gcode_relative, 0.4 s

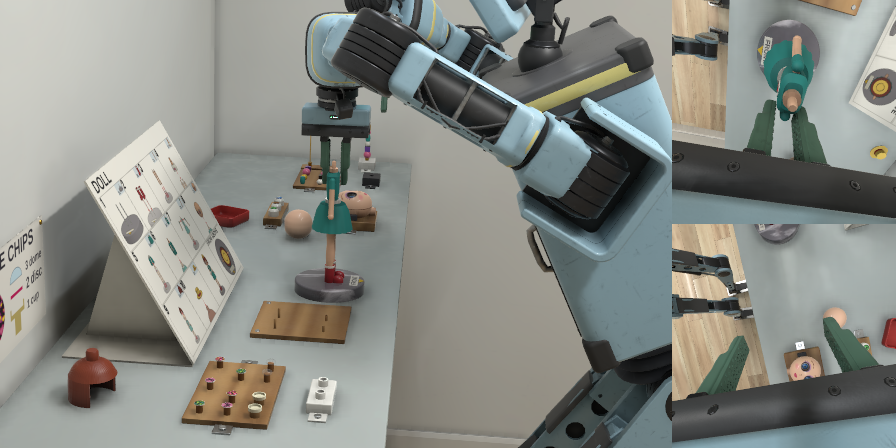R 414 -290 271, 1 42 -91, 100 0 1, 80. L 433 -32 194, -1 0 -100, 100 0 -1, 19. Base. Camera 275 1758 657, 8 -95 -29, -99 -10 4

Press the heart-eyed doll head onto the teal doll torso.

T1 G91 G1 X3.8 Y1.2 Z-4.8 A-1.0 B-0.3 C2.5 S75.1
T2 G91 G1 X0.3 Y0.3 Z9.0 A0.0 B0.0 C0.0 S16.3
